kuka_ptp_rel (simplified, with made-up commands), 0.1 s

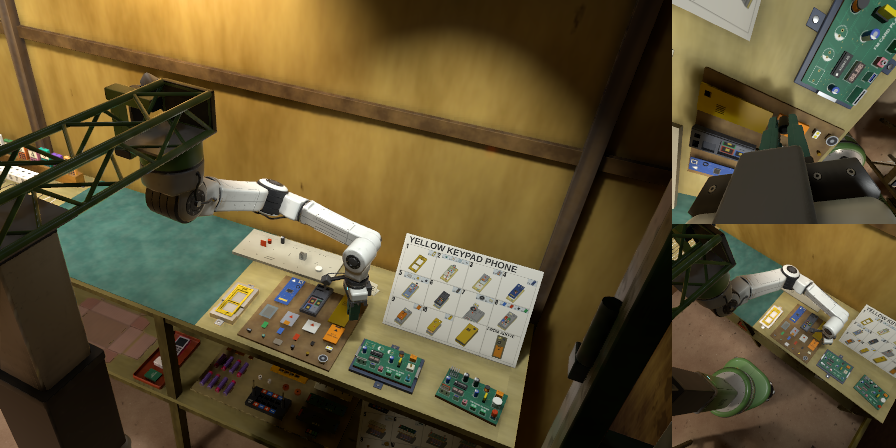R joints 3 64 97 88 -64 -83 -43, 609 -376 948, 1 0 -100, -78 -62 0, 15. Torso joints 592. Base. Camera -507 -770 2084, 76 32 -57, 43 -90 7

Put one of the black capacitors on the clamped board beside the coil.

PTP_REL {A1 3.46, A2 0.78, A3 -0.28, A4 -3.27, A5 -1.25, A6 0.95, A7 4.00}
GRIP(9.9)
